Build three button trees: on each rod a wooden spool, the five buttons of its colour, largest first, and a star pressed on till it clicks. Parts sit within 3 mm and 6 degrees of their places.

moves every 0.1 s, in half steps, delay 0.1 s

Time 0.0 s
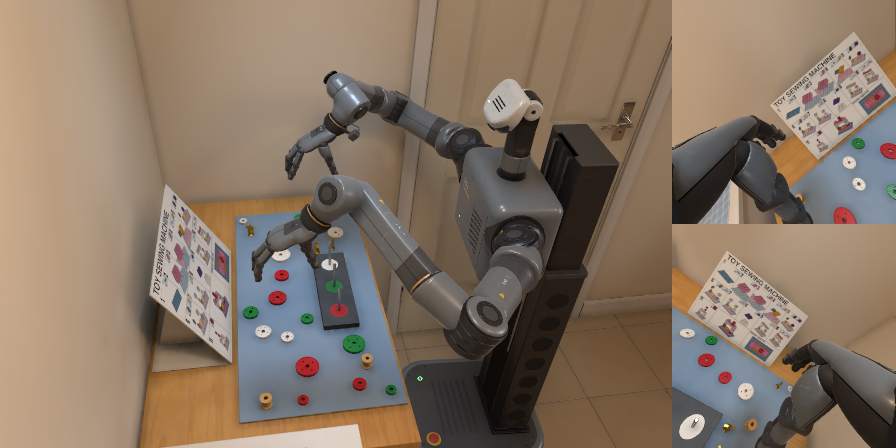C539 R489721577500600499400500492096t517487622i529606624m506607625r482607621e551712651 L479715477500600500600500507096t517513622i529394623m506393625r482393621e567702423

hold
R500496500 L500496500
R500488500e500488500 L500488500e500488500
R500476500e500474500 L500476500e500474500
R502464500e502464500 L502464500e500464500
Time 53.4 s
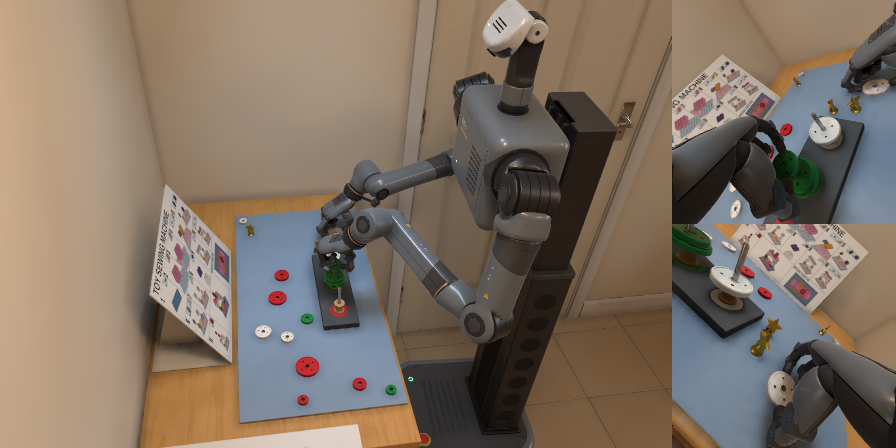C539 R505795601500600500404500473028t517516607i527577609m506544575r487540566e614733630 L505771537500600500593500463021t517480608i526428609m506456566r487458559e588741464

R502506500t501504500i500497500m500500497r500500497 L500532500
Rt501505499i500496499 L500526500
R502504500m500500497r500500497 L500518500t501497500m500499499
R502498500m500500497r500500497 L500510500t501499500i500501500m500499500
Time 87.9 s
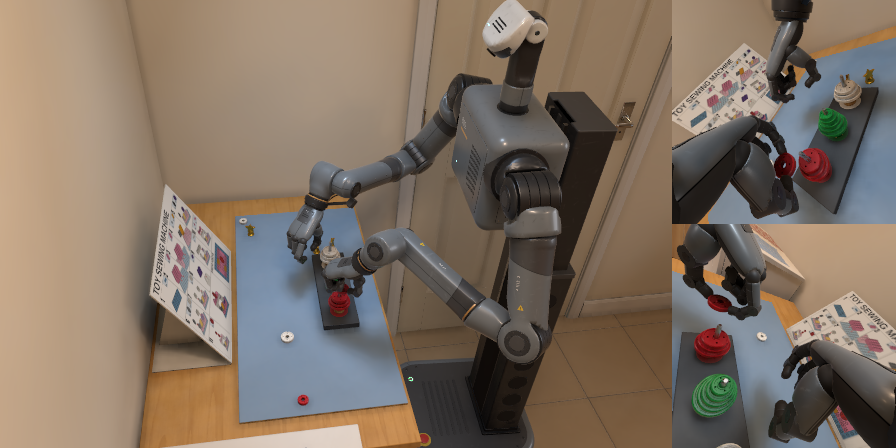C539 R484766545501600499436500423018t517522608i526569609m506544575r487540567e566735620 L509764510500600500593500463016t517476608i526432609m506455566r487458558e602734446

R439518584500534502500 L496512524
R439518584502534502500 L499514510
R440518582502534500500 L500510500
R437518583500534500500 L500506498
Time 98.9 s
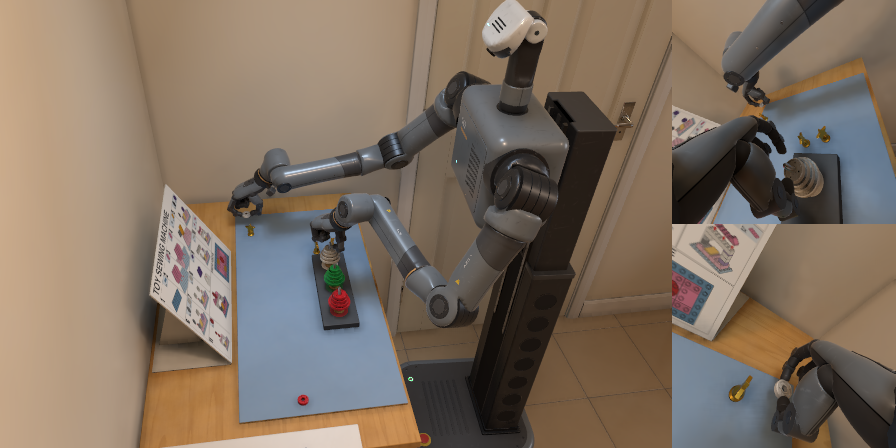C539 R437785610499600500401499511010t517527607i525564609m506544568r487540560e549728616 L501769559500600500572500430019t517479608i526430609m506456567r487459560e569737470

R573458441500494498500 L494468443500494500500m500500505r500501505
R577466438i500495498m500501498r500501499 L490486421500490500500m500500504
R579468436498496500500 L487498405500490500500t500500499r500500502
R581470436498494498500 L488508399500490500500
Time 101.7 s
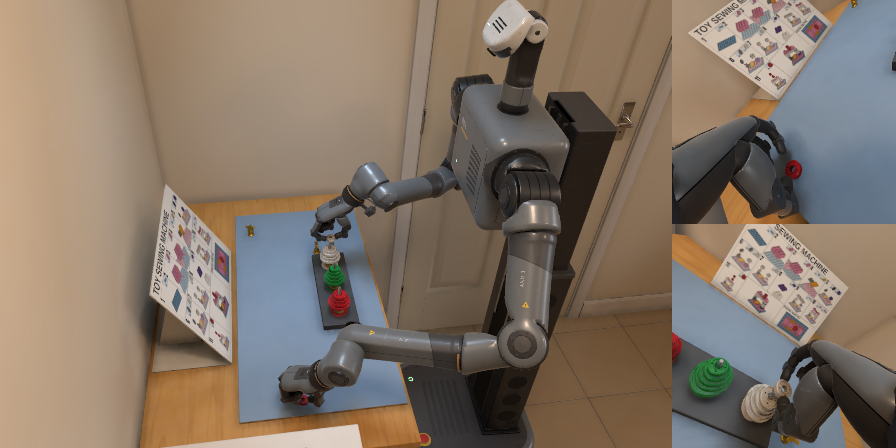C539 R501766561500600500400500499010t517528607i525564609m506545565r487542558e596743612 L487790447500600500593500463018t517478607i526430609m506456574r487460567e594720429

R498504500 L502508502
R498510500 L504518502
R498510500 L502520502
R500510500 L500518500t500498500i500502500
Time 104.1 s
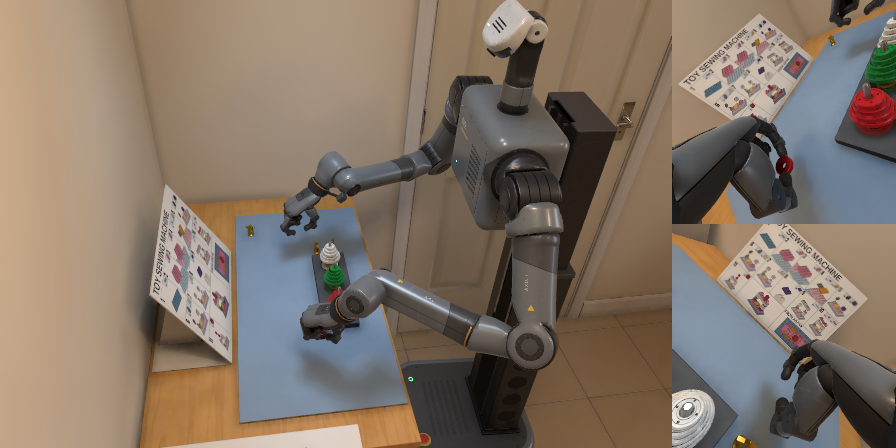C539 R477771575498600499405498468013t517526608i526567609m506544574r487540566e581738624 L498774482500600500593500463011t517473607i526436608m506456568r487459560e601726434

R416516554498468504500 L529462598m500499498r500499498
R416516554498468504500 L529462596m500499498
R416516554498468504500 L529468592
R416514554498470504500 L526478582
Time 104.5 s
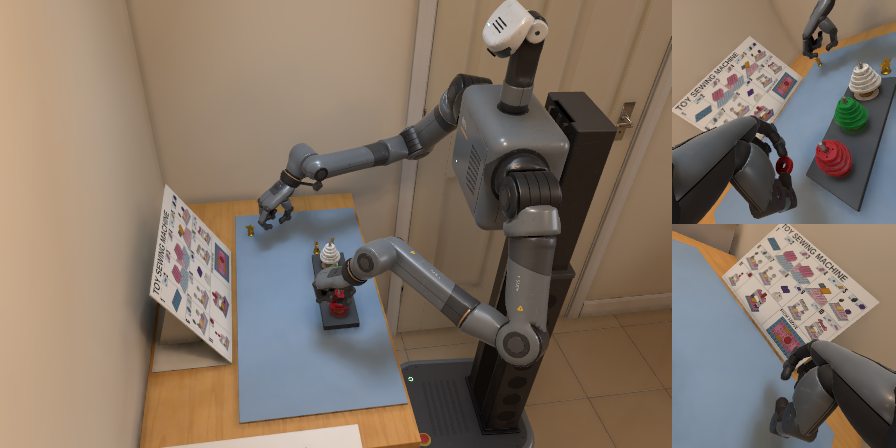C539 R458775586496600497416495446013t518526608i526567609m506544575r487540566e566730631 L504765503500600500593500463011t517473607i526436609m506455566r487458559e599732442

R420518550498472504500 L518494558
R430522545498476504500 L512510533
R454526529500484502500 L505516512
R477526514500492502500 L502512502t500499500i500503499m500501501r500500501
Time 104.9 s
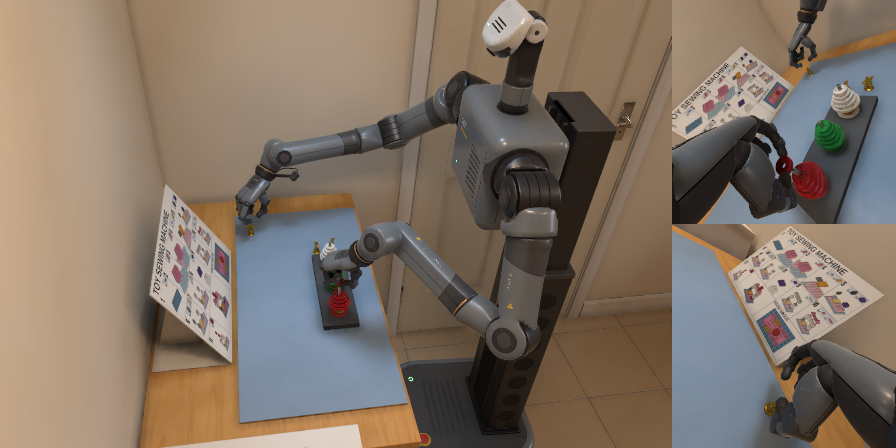C539 R441779597495600494428492431013t518525608i526567609m506544575r487540566e548720630 L508765515500600500593500463011t517473607i526436609m506455565r487458558e597736448

R494518506 L502506498m500501502r500501501
R500508502 L502504500r500501502
R500504500 Lm500500502
R500502500 L500500500
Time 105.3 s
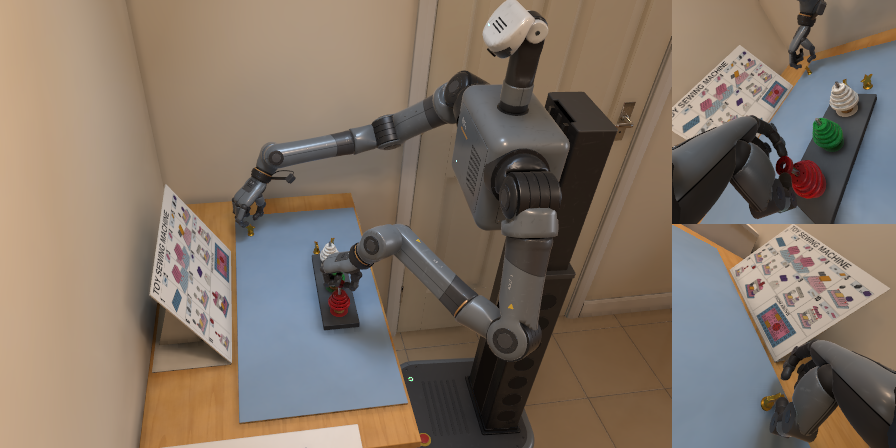C539 R439782598494600494430492429013t518525608i526567609m506544575r487540566e544718626 L508766514500600500593500463011t517473608i526436609m506456567r487459560e598736449

hold
hold
R498510500 L500504500
R496522502 L502508500
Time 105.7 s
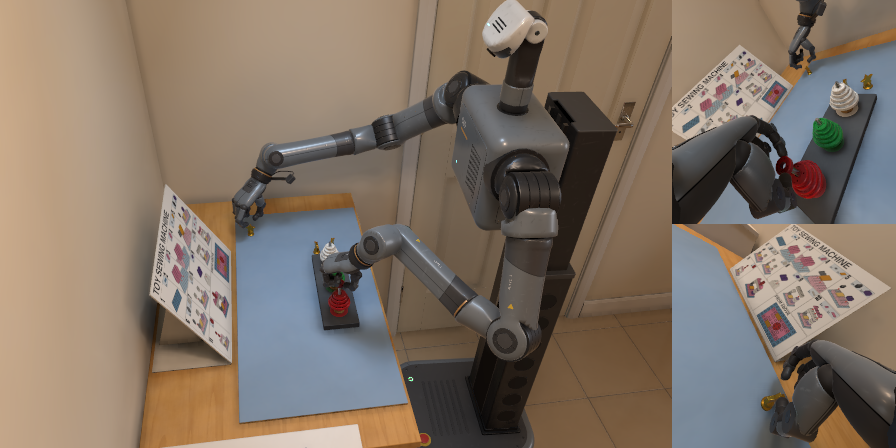C539 R439783598494600494430492429013t518525608i526567609m506544575r487540566e544719626 L508766514500600500593500463011t517473608i526436609m506456568r487459560e598736449

R496528502 L500510500
R498528500t500503500i500497500 L500510500
R500520498t500505500i500495500 L500512500
R502512500i500495500 L500514500
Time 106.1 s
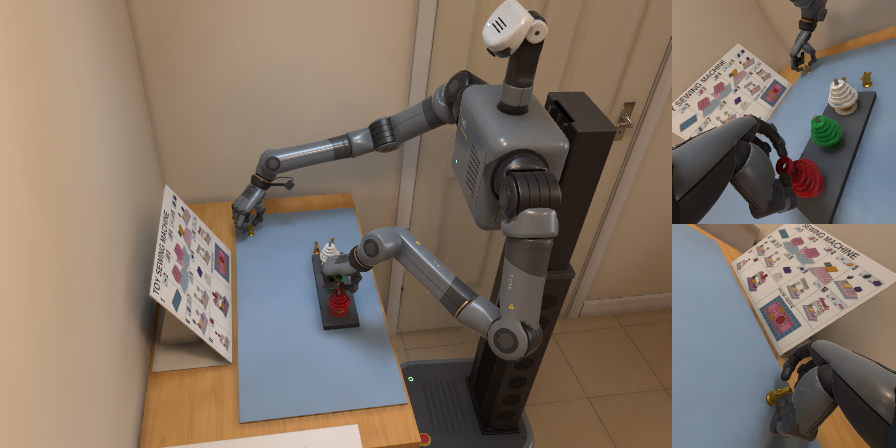C539 R439789598494600494430492429011t518527608i526565609m506544575r487540566e542719623 L508769514500600500593500463011t517473608i526436609m506456568r487459560e598736449

Ri500495500 L500516500
Ri500495500 L500518500
Rt500502500i500495500 L500516500
Ri500494500 L500512500i500502499
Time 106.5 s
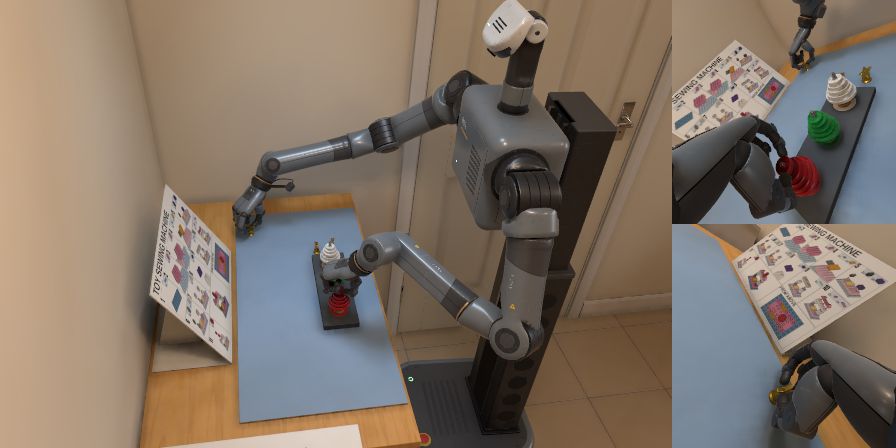C539 R439790598494600494430492429004t518531608i525559609m506544575r487540566e542719622 L508772514500600500593500463011t517473608i526436609m506456568r487459561e599736449

R500500500t500503500i500494500 L500508500t500499500i500501500
Rt500504500i500494500 Lt500501500i500499500
Rt500504500 Lt500502500i500499500
Rt500501499i500498498 L500496500t500500499
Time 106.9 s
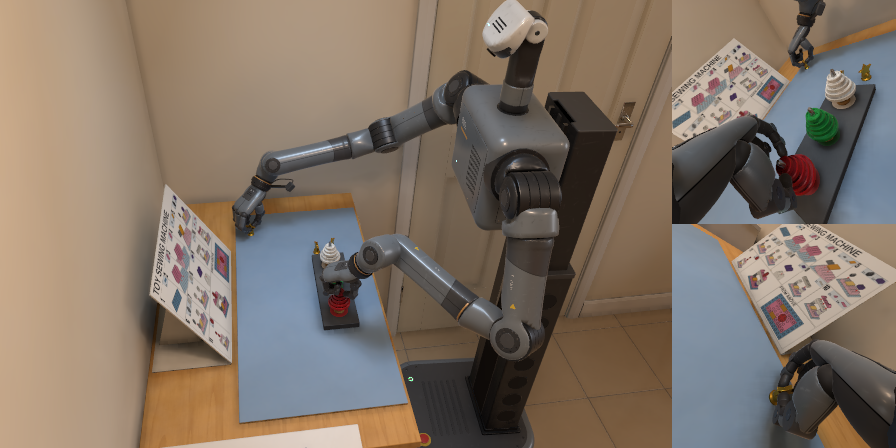C539 R439790598494600494430492429000t518533608i524552610m506544575r487540566e542719622 L508774515500600500593500463012t516474608i526435609m506456568r487459560e600736449

R500494500t500502498i500497497m500500498r500500499 L500486500t500501500
R500486500t501503498i500496497m500500497r500500497 L498476496t500504500i500496500
R504472496t501505498i500496498m500500497 L490468479t501508499i501489500m500500503r500501503
R515460491500504500500t500504499m500500497r500500497 L479464458t501509500i501489500m500500504r500501504
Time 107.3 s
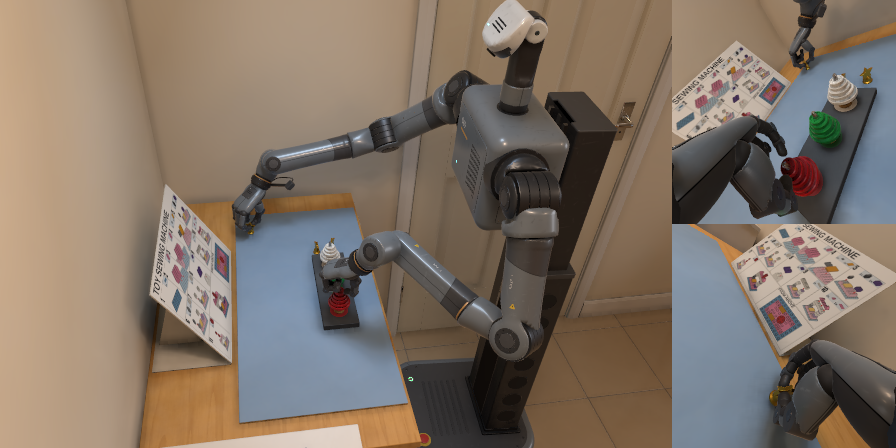C539 R439788598494600494430492429000t518534607i524552609m506544573r487540564e542719623 L507770514500600500593500463017t517477608i526432609m506456568r487459561e599736449

R536454479500512500500m500500497r500500497 L469470435m500500505r500501504
R559454462500520500500m500500497 L462478419r500500503
R574460454500528500500m500500497r500500497 L459482413m500500502r500500502
R580464450500532500500 L457484410m500500501
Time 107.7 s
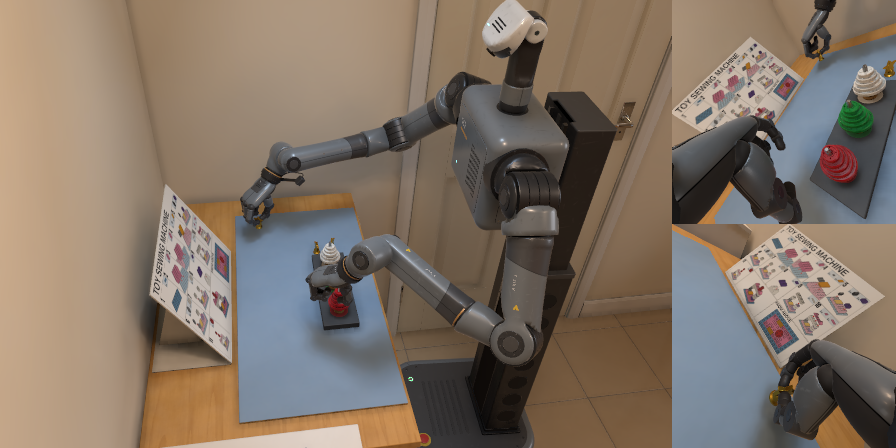C539 R448778592493600495422492438000t517534608i524552609m506544569r487541561e553723631 L500764499500600500593500463029t517485608i527423609m506456574r487460565e597732442

R580466448500532500500m500500497r500501498 L455486410r500500501
R580468448500534498500 L455486410
R580468450500534498500 L460486417
R580468448500534500500 L463486427
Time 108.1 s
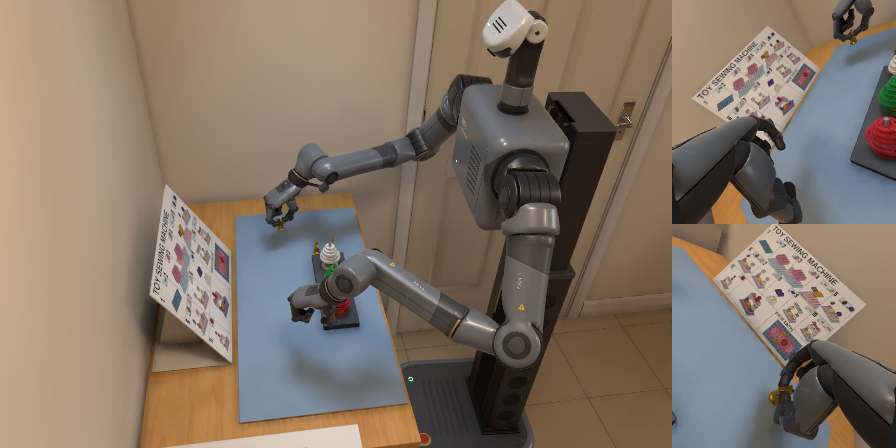C539 R466770581493600497409492459000t517534608i524552609m506544566r487541559e570731632 L490761479500600500593500463029t517485608i527423609m506456574r487460567e594725434

R580468448500534500500 L474490448
R580468450500532500500 L484494469
R580468452500532500500 L493498485
R580468452500534498500
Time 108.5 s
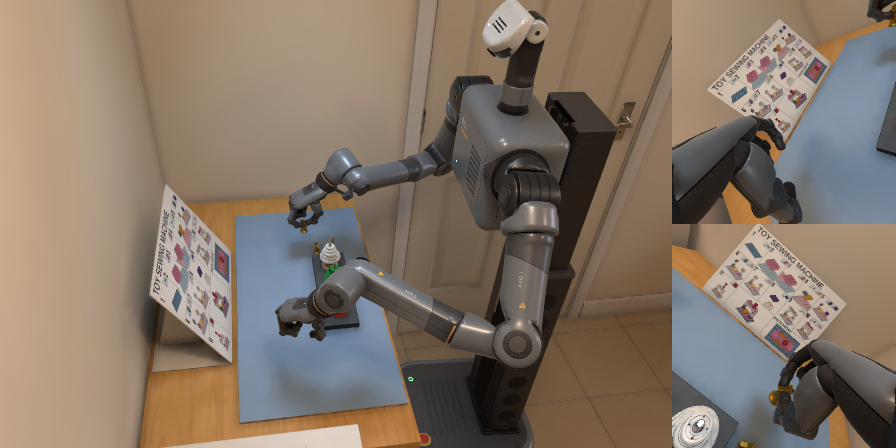C539 R484763571491600499402491484000t517534608i524552609m506544565r487541559e584738624 L485759469500600500593500463029t517485608i527423609m506456574r487460567e591721431

R574474454500532498500
R565484459502526498500
R544500471502518498500
R523514484500510500500
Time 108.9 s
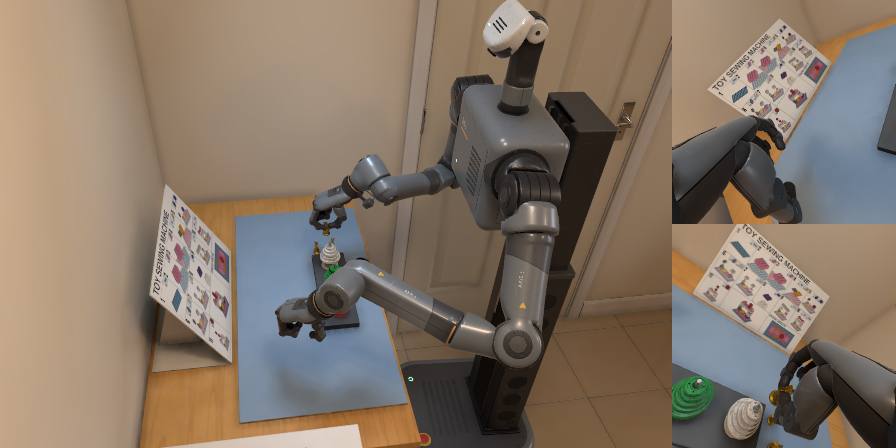C539 R499758562492600500401492506000t517534608i524552609m506544565r487541559e593743614 L485759469500600500593500463029t517485608i527423609m506456574r487460567e591721431

R508518495
R502512500500500498500
R500506500
hold
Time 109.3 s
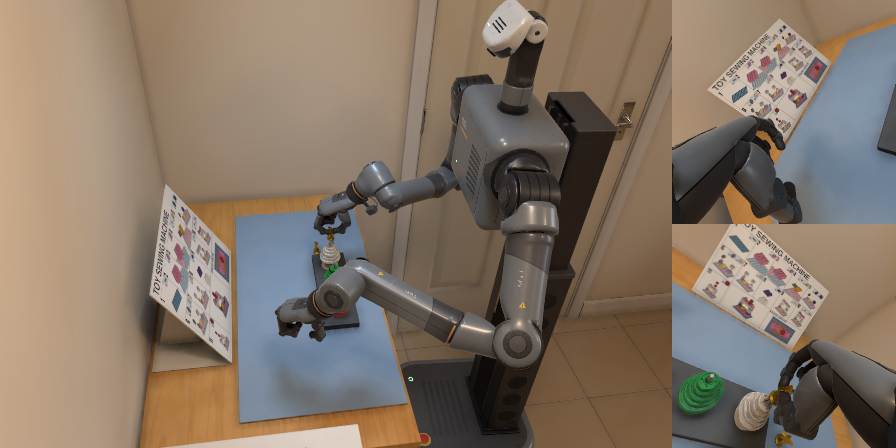C539 R501761561492600501401492509000t517534608i524552609m506544565r487541559e596743612 L485759469500600500593500463029t517485608i527423609m506456574r487460567e591721431

R500502500
hold
hold
hold
R500500498500506502500t502508496i500492495m500500501
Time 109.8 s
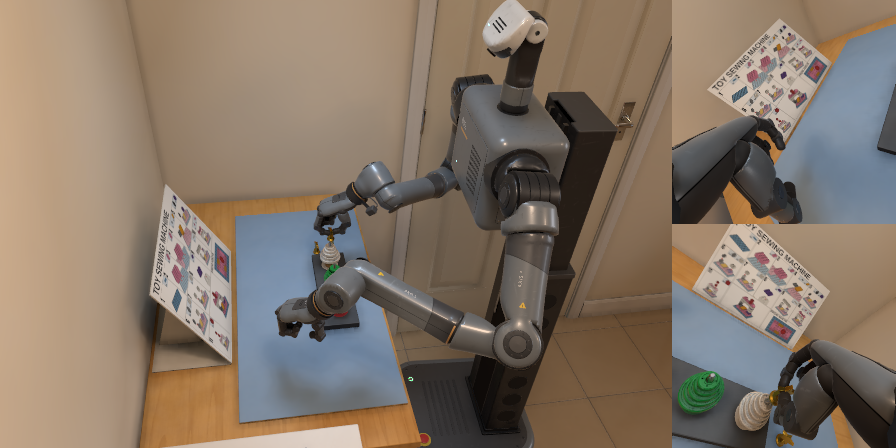C539 R501761560492600501401492508000t517534608i524552609m506544565r487541559e596743612 L485759469500600500593500463029t517485608i527423609m506456574r487460567e591721431

R500504496502518502500t503515493i499486491
R500506498502518502500t504519490i499483487m500500499r500501499
R498504498500510502500t503519490m500501498
R500508500i499482487r500501498
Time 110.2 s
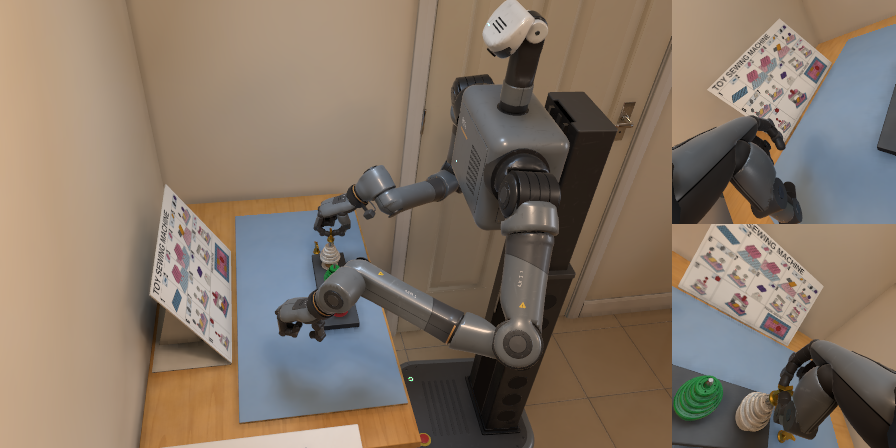C539 R501762560491600502402491518000t518535607i524551609m506544566r487542558e596744609 L485759469500600500593500463029t517485608i527423609m506456574r487460567e591721431

R500510502
R500510502m500500499
R500510500
R500510498
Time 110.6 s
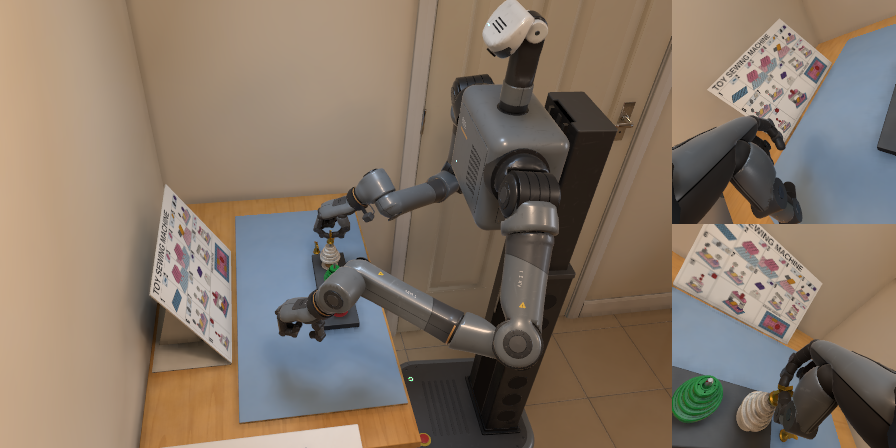C539 R500764560491600502402491519000t517535608i524551610m506545564r486543557e597744609 L485759469500600500593500463029t517485608i527423609m506456574r487460567e591721431

R502512500
R502512500
R500512500
R502514502
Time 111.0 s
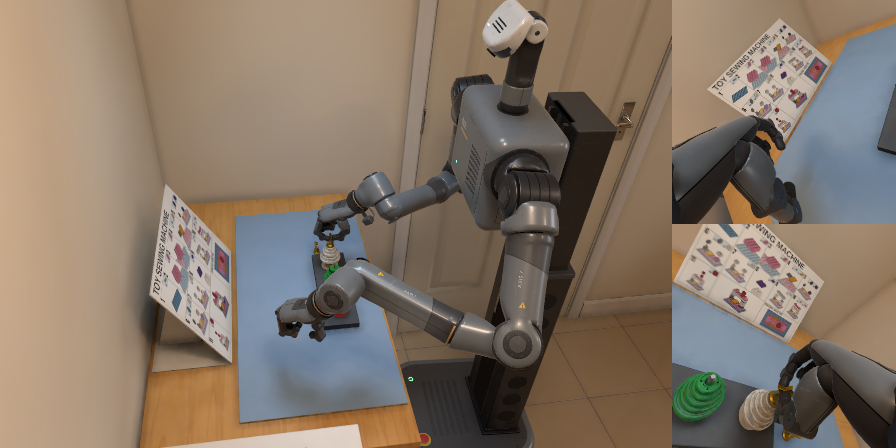C539 R500766560491600502402490519000t517535608i524551610m506545563r486543557e597743609 L485760469500600500593500463029t517485608i527423609m506456574r487460567e591721431

R502518502
R502520502
R502526502
R502530502
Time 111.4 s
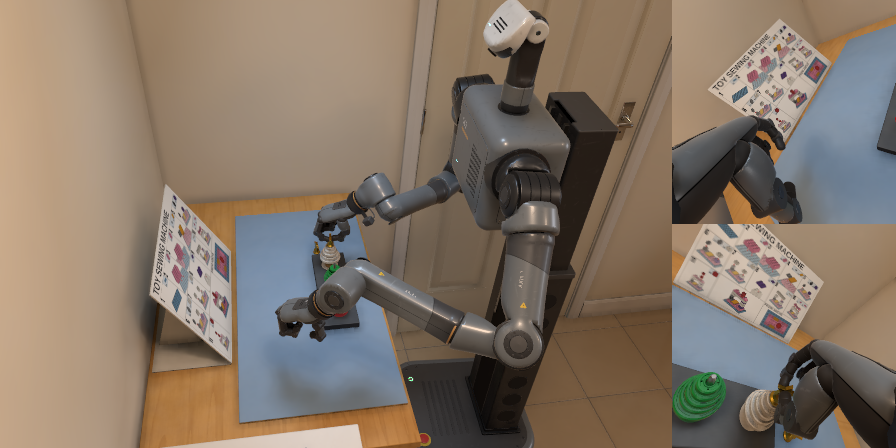C539 R500766560490599502402490519000t517535607i524551609m506545563r486543557e598743609 L485759469500600500593500463029t517485608i527423609m506456574r487460567e591721431

R502534502
R498502502500500498500
R500500502
hold
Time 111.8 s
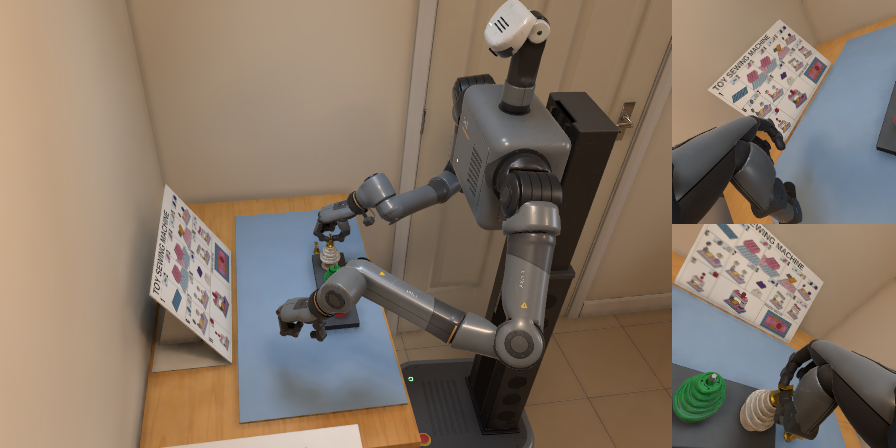C539 R500767560490600501402490519000t517535607i524551609m506545563r486543557e598743609 L486759469500600500593500463029t517485608i527423609m506456574r487460567e591721431

R500502500502500500500
hold
hold
R502502500500500498500t502511495i499489493
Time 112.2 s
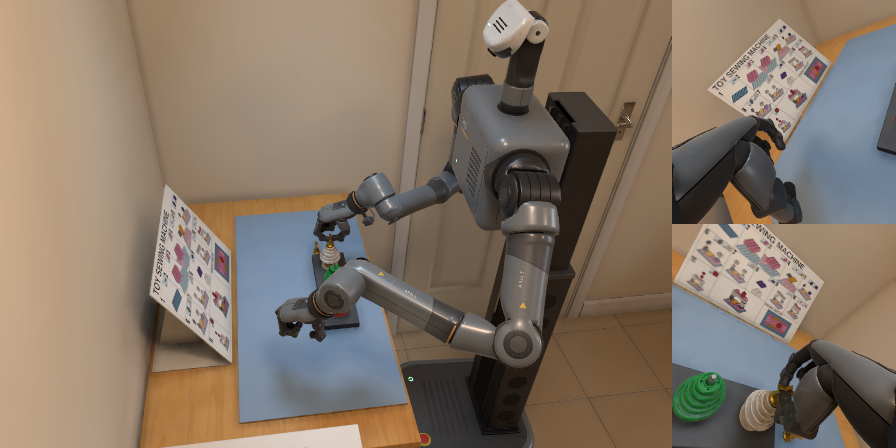C539 R500766560490599502402490519000t517535607i524551610m506545563r486543557e598744609 L485759469500600500593500463029t517485608i527423609m506456574r487460567e591721431

Rt500501500i500499500
R502500502t500499500i500501500
R502498500t500498500i500502500
Rt500498500i500502500
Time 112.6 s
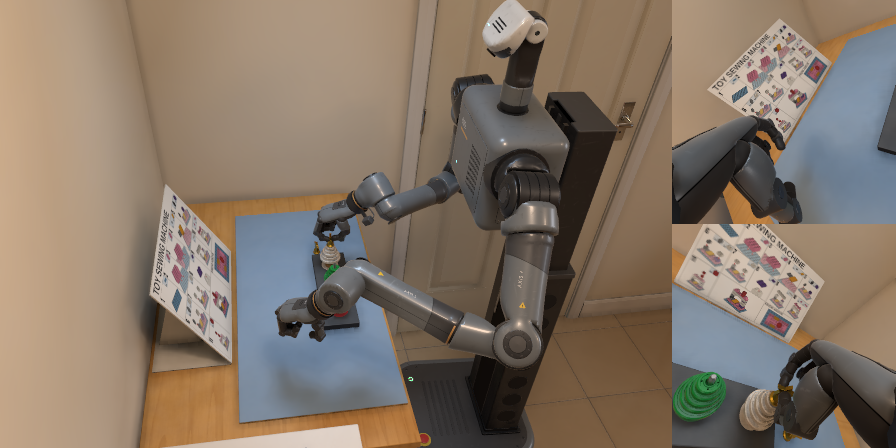C539 R500766560491600502402491519000t517534608i524552610m506545563r486543557e598743609 L485759469500600500593500463029t517485608i527423609m506456574r487460567e591721431

R500496500t500500499i500499500
R500486500t500496500i500504500m500500501
R500476502t500491500i501513499m500499505r500499505
R501476508500502500500t500493501i501513499m500498507r500497506
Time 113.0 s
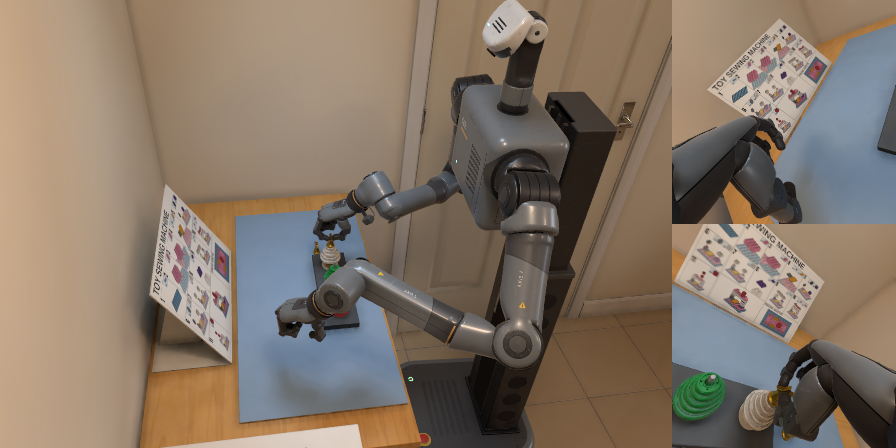C539 R501765560491600502402491519001t517532607i525554610m506545564r486543557e597744609 L485759469500600500593500463029t517485608i527423609m506456574r487460567e591721431

R503484518500508500500t500497500i501508499m500499507r500498507
R503506536500516500500t500501500i500502500m500500506r500499505
R504530554500524498500r500500504
R505546565500530498500m500501503
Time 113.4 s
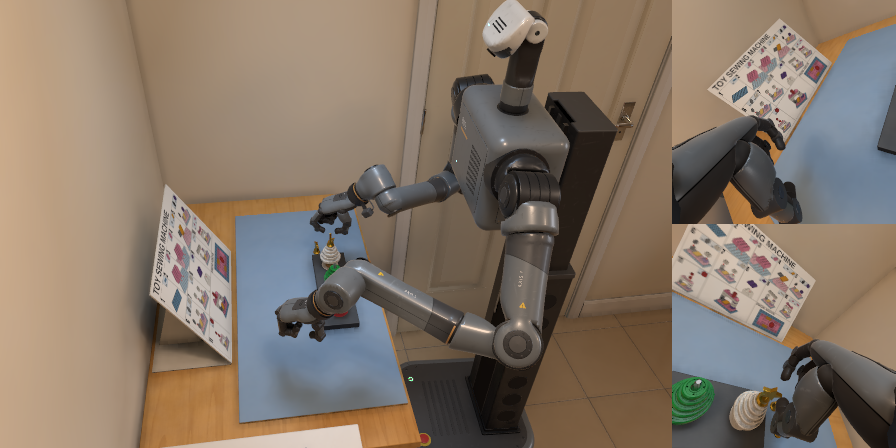C539 R501762564491600502404491525012t517526608i526566609m506543572r487540564e599743609 L485759469500600500593500463029t517485608i527423609m506456574r487460567e591721431

R505556567500532500500e529494510
R505562565500530500500m500500501
R506558557500524500500
R503548538500516500500
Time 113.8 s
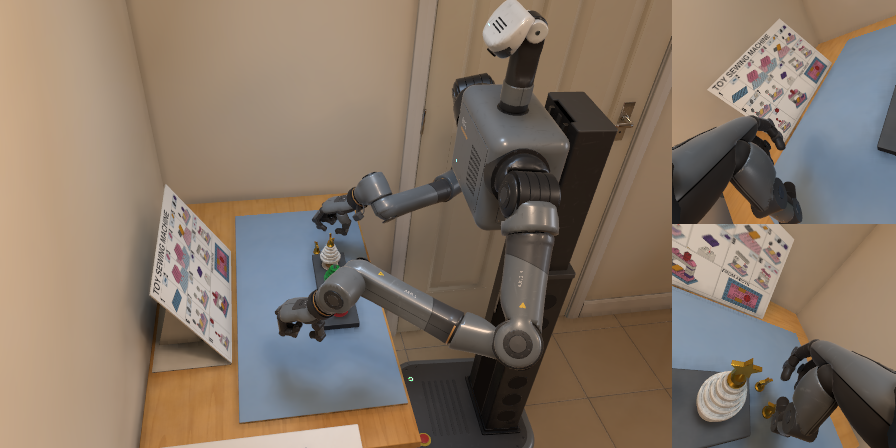C539 R502774579493600504412492547011t517527608i526566609m506544575r487540566e605742610 L485759469500600500593500463029t517485608i527423609m506456574r487460567e591721431

R501536518
R502524506500502500500
R500512502
hold
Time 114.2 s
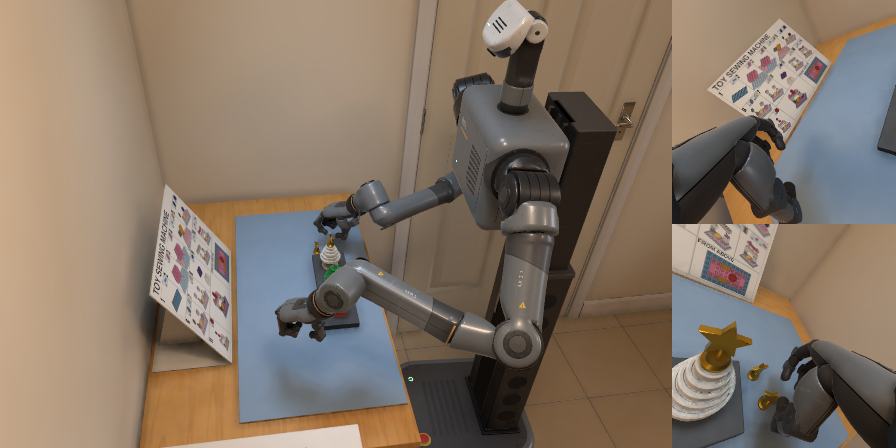C539 R503783584493600504416492553011t517527608i526566609m506544575r487540566e608742611 L485759469500600500593500463029t517485608i527423609m506456574r487460567e591721431

hold
hold
R500510496
R498522496
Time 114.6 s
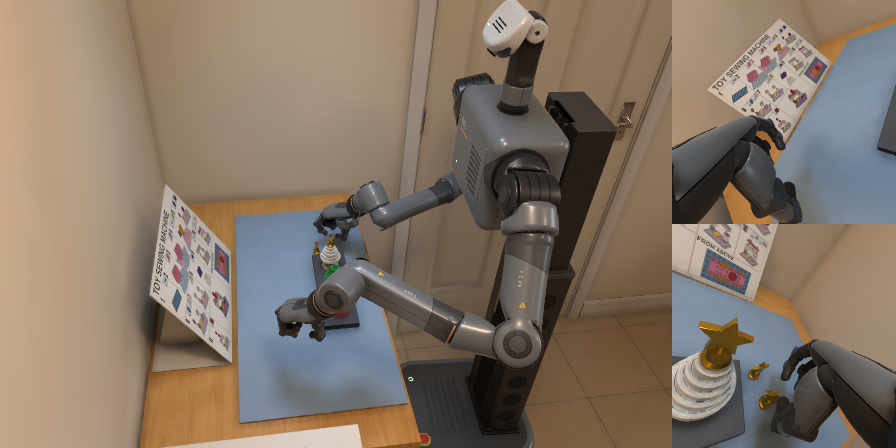C539 R502783584493600504416492553011t517527608i526566609m506544575r487540566e607742611 L485759469500600500593500463029t517485608i527423609m506456574r487460567e591721431

R498530498
R500530500t500502500i500497500
R500522500t500505500i499495500
R500512500i499495500
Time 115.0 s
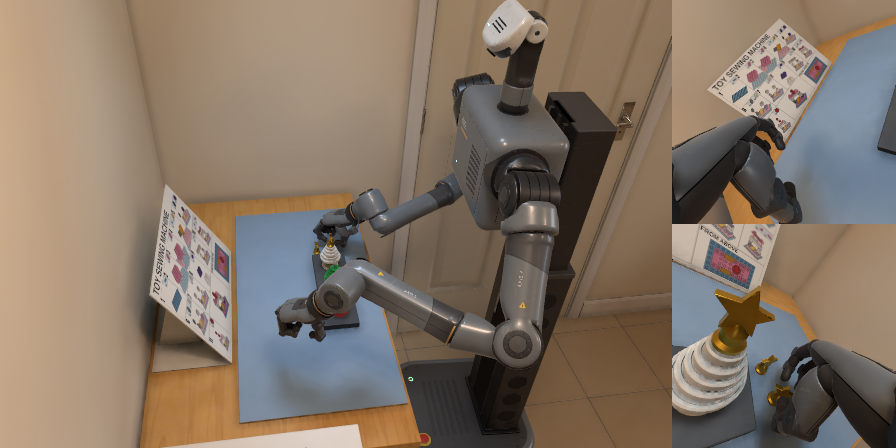C539 R502790584493600504416492553009t517528608i526564609m506544575r487540566e607742610 L485759469500600500593500463029t517485608i527423609m506456574r487460567e591721431

Ri499495500
Ri499495500
Rt500501500i499494500
Rt500502500i499494500
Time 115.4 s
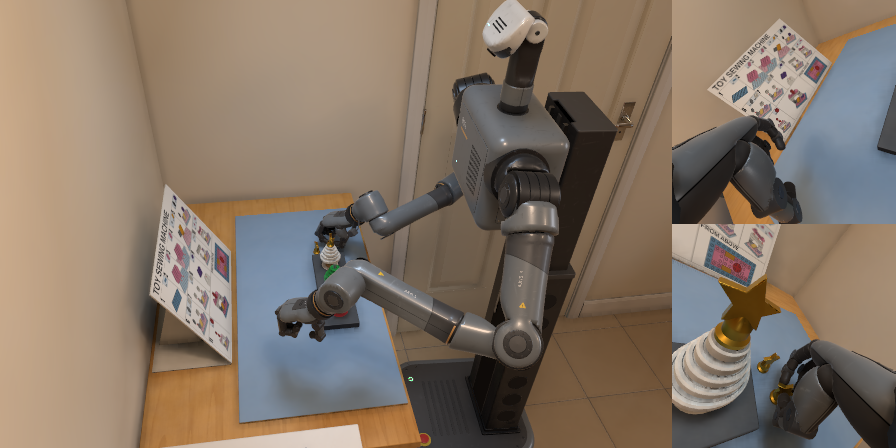C539 R502791584493600504416492553002t517532608i525557609m506544575r487540566e607742610 L485759469500600500593500463029t517485608i527423609m506456574r487460567e591721431

Rt500504500i499494499
Rt500504500
Rt500500499i500499499
Rt501502498i500497498m500500499r500500499
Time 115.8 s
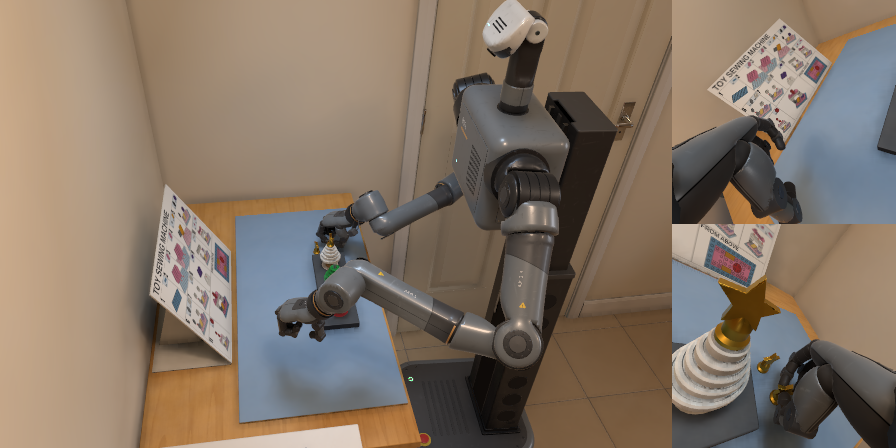C539 R502791584493600504416492553000t517534608i524553610m506544575r487540566e607742610 L485759469500600500593500463029t517485608i527423609m506456574r487460567e591721431

R500496500t501503498i500496497m500500497r500500497
R500484500
R500466500t501504499i500496498m500500497r500500497e498498506
R500448500m500500497r500500497
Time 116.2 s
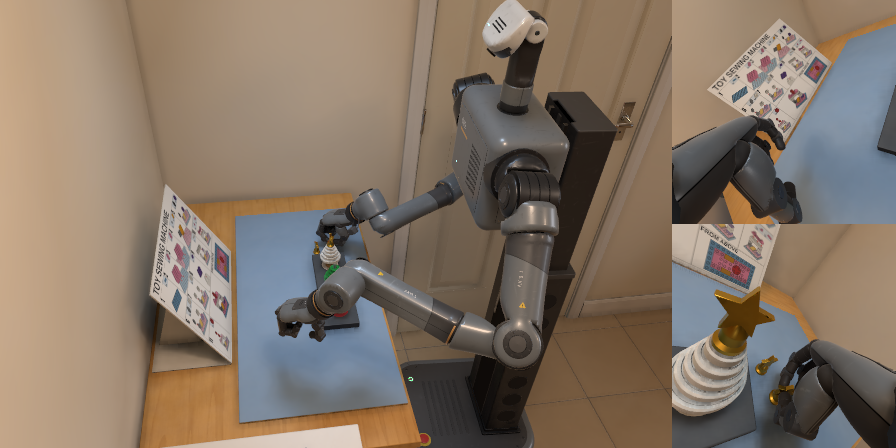C539 R502788584493600504416492553000t517534607i524552608m506544572r487540564e607742610 L485759469500600500593500463029t517485608i527423609m506456574r487460567e591721431

R500424500500494500500m500500497r500500497
R500408500500490500500
R500408498502486500500m500500497r500501498
R501416492502482500500e481500515
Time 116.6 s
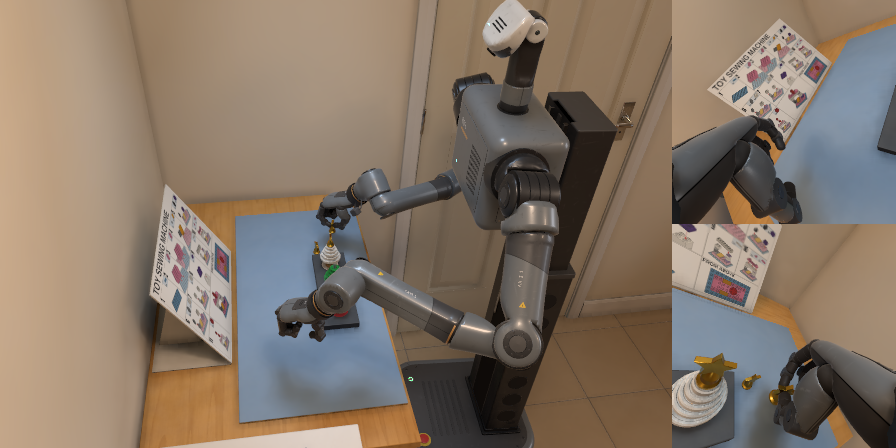C539 R502771584493600504413492548000t517534608i524552609m506544569r487540560e607742611 L485759469500600500593500463029t517485608i527423609m506456574r487460567e591721431

R502430474500480498500
R502444450500478498500m500501498r500501498
R502458424500478500500
R503470406500480500500
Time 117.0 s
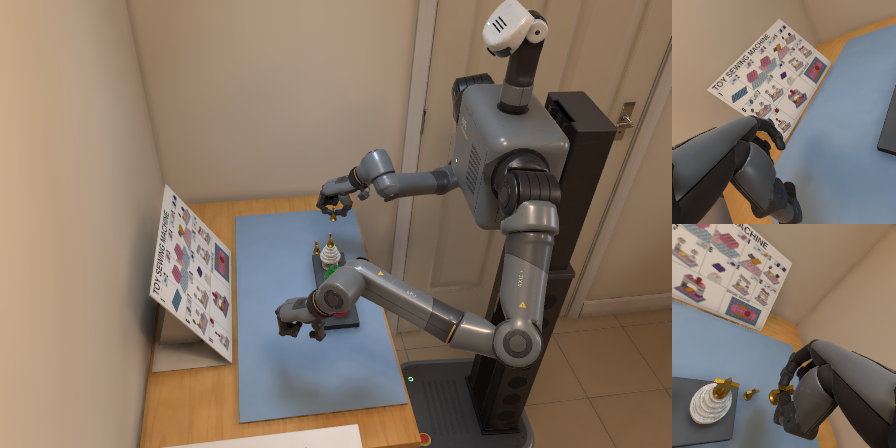C539 R503756576493600503406492534000t517534608i524552609m506545566r487542558e602742612 L485759469500600500593500463029t517485608i527423609m506456574r487460567e591721431

R504478400500480500500
R504484398498478500500e445504480
R506492400498480500500e438500491
R505500406500482500500e441498489
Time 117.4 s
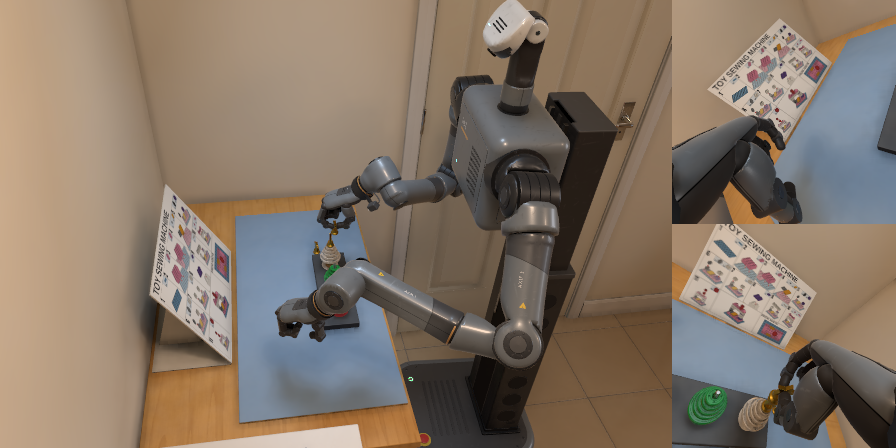C539 R504751553492600502402492518000t517534608i524552609m506545565r487542558e592744605 L485760469500600500593500463029t517485608i527423609m506456574r487460567e591721431

R502516426498484500500e461498489
R502530448498488498500
R502536474
R502538494
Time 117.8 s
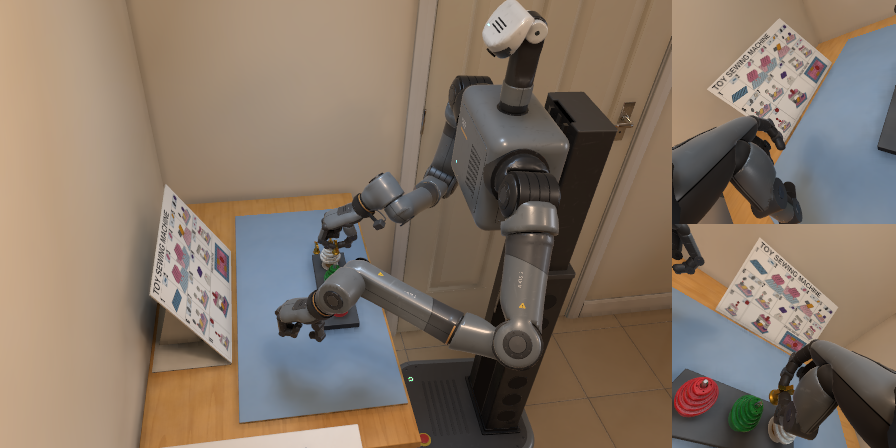C539 R504756538492600501401492508000t517534608i524552609m506545565r487542558e583744603 L485760469500600500593500463029t517485608i527423609m506456574r487460567e591721431

R502528502
R500514502
R500506500
R500504500
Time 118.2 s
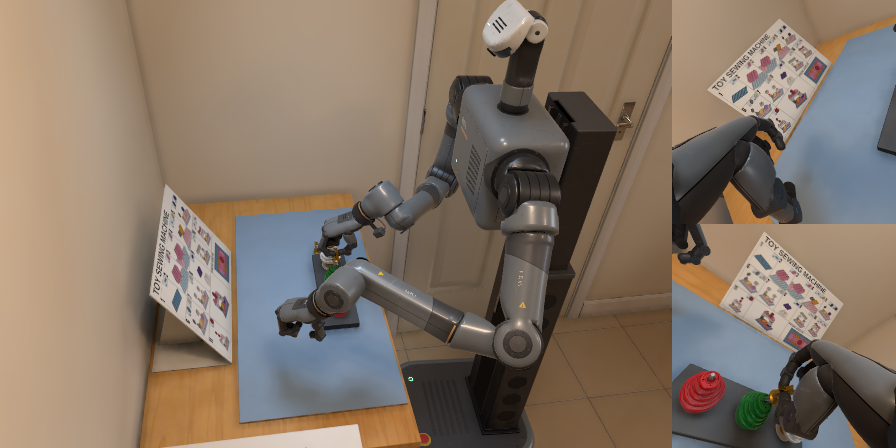C539 R504761538492600501401492508000t517534608i524552609m506545565r487542558e585744604 L485759469500600500593500463029t517485608i527423609m506456574r487460567e591721431

hold
hold
hold
R498500500502500502500t501509496i499493496m500499501r500500501
R496504498508500505500t502515492i499487491
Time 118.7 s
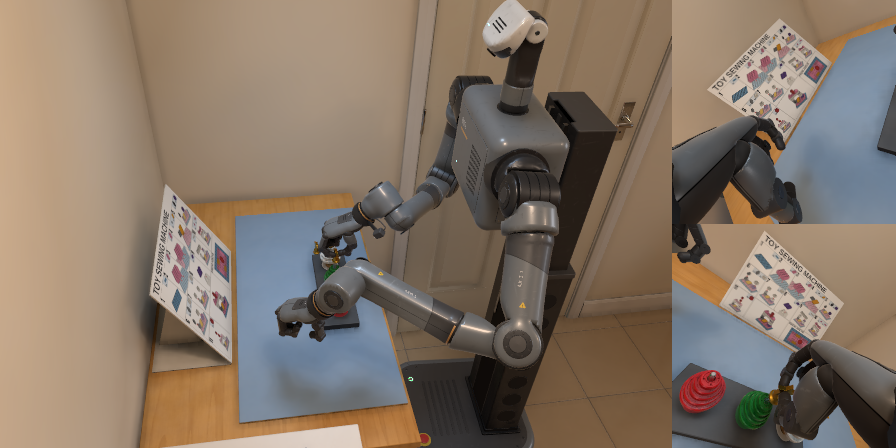C539 R504761538492600501401492508000t517534608i524552609m506545566r487542558e585744604 L485759469500600500593500463029t517485608i527423609m506456574r487460567e591721431

R498506498508502503500t504519490i499484488m500500499
R500508498i499483488r500501499
R500508500i499482487m500501498
R500508500t504519489
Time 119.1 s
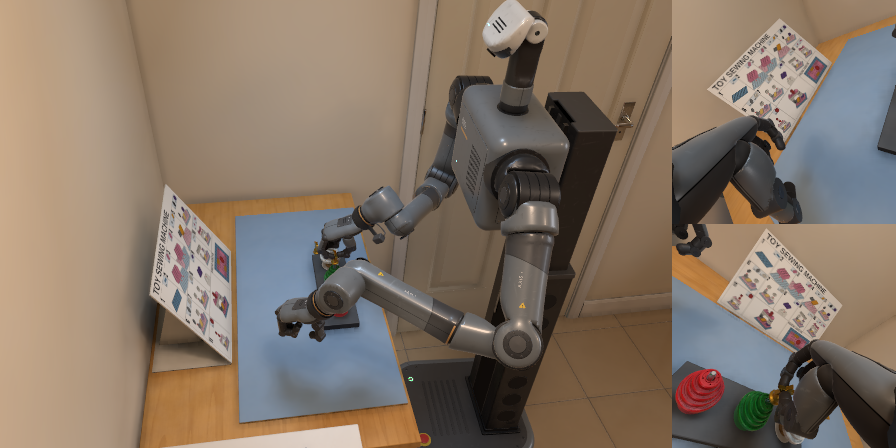C539 R504763538491599505401490509000t517535608i524552609m506545565r486543558e584744603 L485760469500600500593500463029t517485608i527423609m506456574r487460567e591721431

R500510502m500500499r500500499
R500512500
R500512500
R500512500
